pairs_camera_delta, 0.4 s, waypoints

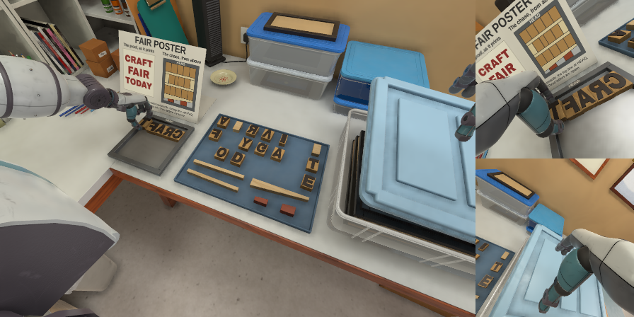R 421 -95 406, 0 60 80, 50 -69 52, 119, tips 21 -14 152, 30 130 154, 6 130 155. L -393 -156 917, 1 59 81, -37 75 -55, 28, tips 22 -25 153, 22 -91 154, 9 -55 79. Camera 1465, 0 -60 -80

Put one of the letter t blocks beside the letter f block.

R: position x=+0 y=+0 z=+0 rotation rx=+0.0 ry=+0.2 rz=-0.1 thumb thumb_x=+0 thumb_y=+0 thumb_z=+0 index index_x=+0 index_y=+0 index_z=+0 middle middle_x=+0 middle_y=+0 middle_z=+0 | L: position x=-1 y=+7 z=+10 rotation rx=+0.5 ry=+0.3 rz=+0.5 grip=-14 thumb thumb_x=+2 thumb_y=-12 thumb_z=-2 index index_x=+2 index_y=+12 index_z=-2 middle middle_x=+0 middle_y=+0 middle_z=+0
